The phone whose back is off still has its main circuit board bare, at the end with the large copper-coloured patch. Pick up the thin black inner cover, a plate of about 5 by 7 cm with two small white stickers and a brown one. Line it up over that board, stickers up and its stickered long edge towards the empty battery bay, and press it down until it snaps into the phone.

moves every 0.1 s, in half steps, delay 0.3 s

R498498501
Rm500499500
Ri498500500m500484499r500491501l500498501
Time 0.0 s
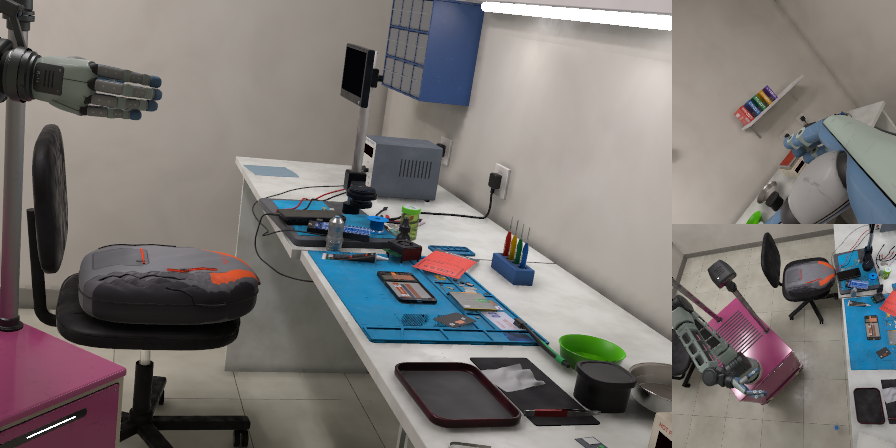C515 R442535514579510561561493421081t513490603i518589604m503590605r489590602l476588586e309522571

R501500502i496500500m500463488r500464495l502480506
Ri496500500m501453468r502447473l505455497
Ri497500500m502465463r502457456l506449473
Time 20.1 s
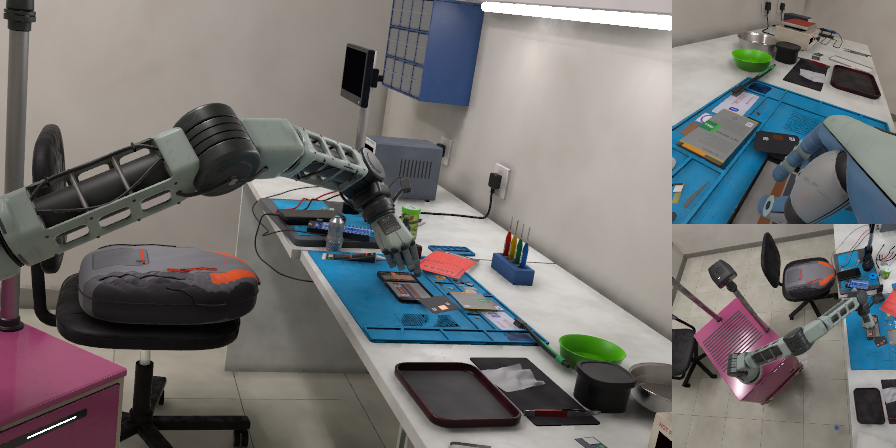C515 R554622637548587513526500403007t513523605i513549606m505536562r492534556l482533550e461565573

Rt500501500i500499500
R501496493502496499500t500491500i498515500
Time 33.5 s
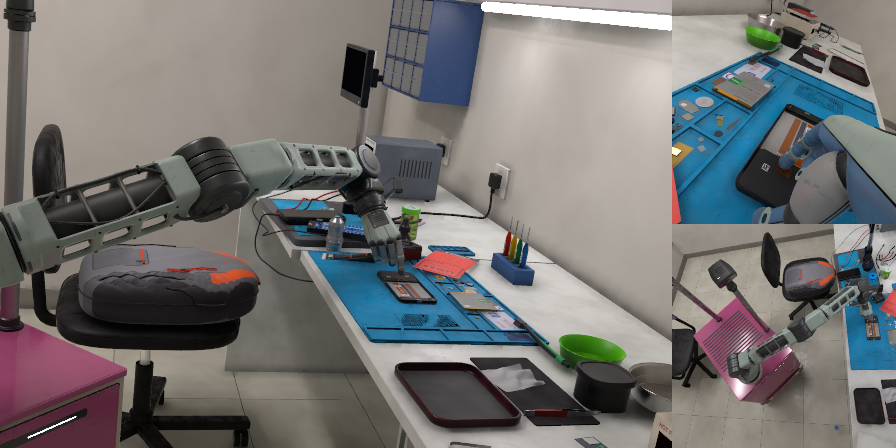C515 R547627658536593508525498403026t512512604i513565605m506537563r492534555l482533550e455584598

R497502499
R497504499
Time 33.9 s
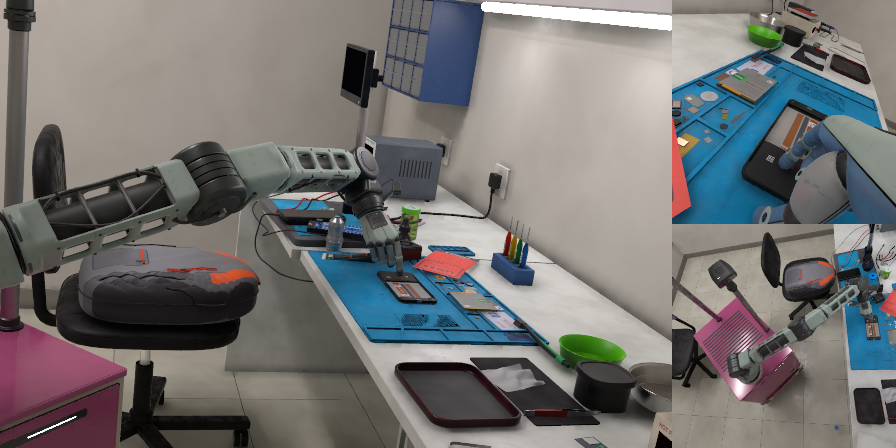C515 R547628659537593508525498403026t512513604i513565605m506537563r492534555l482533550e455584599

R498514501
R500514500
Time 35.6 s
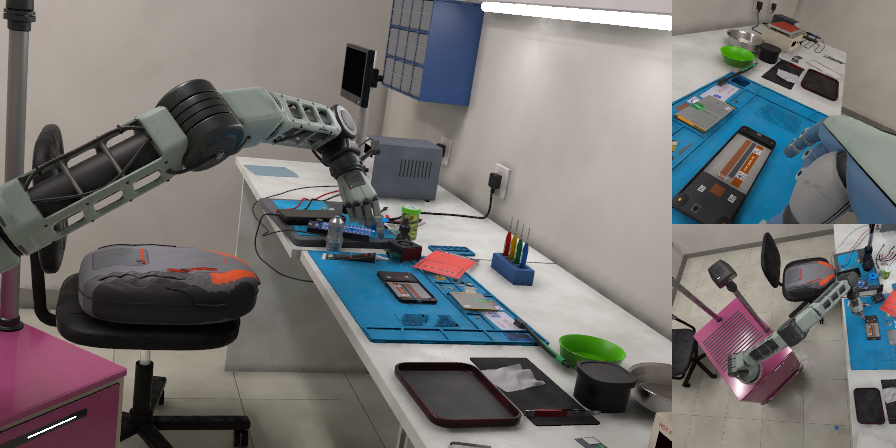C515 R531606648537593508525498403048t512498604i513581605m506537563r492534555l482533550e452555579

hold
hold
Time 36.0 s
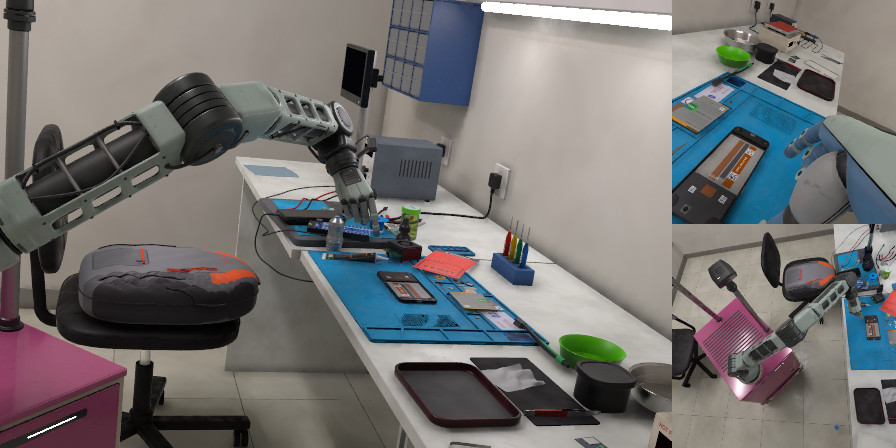C515 R530606647536593508525498403048t512498604i512580605m506537563r492534555l482533550e452555579

hold
hold
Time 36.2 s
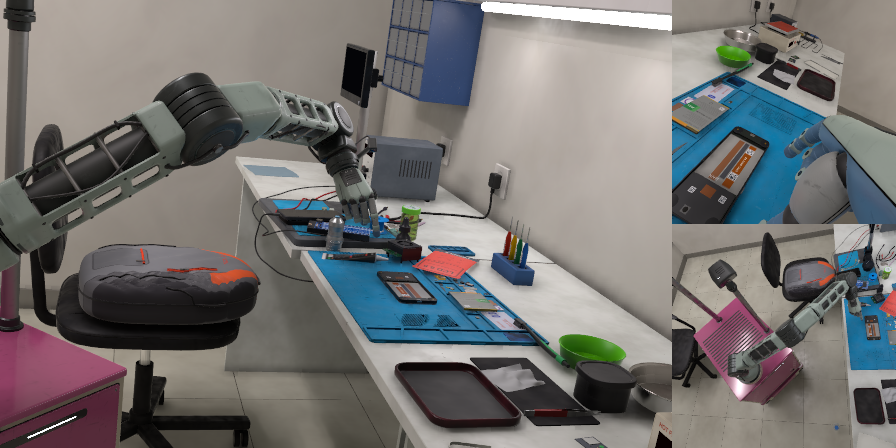C515 R531606647536593508525498403048t512498604i512580605m506537563r492534555l482533550e452555579

hold
hold
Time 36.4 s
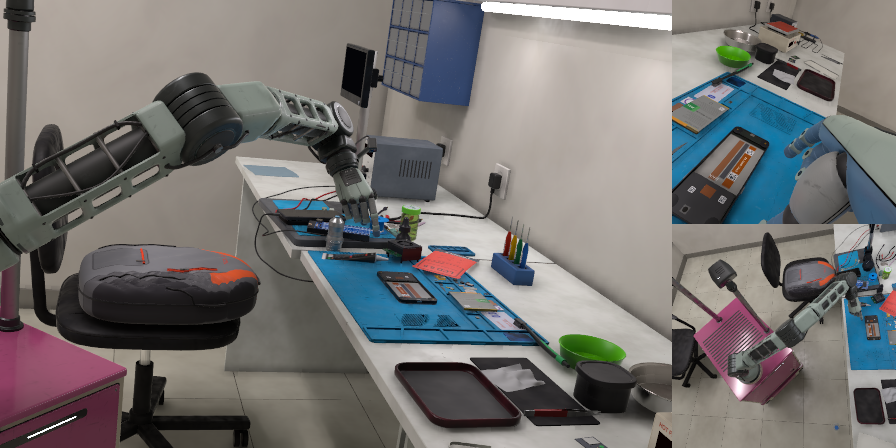C515 R530606647536593508525498403048t512498604i512580605m506537563r492534555l482533550e452555579

hold
hold
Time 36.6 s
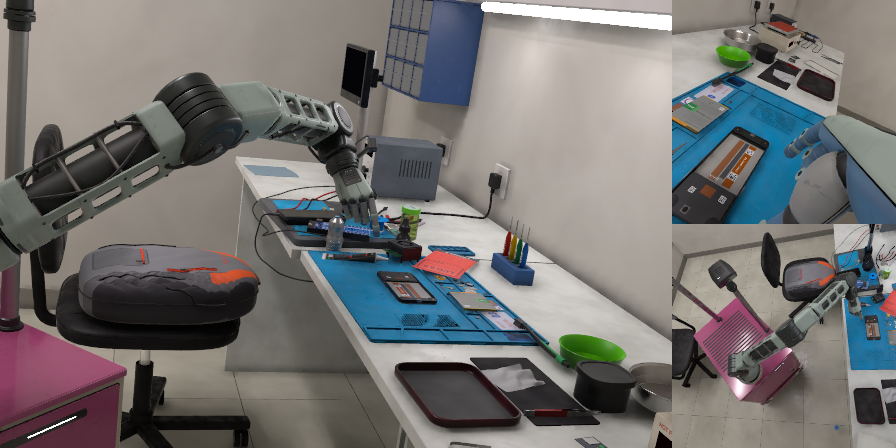C515 R530606647536593508525498403048t512498604i512580605m506537563r492534555l482533550e452555579

done
